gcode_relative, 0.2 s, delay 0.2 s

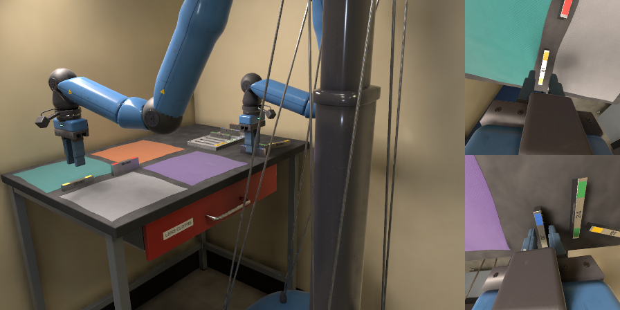R 299 -184 827, 0 0 -100, 5 -100 0, 26. L 538 346 877, 0 0 -100, -100 -5 0, 30. Base. Camera -507 885 1210, 62 -73 -29, -77 -64 -3

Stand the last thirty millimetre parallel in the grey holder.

T1 G91 G1 X0.0 Y0.0 Z0.6 A0.0 B0.0 C0.0 S0.5
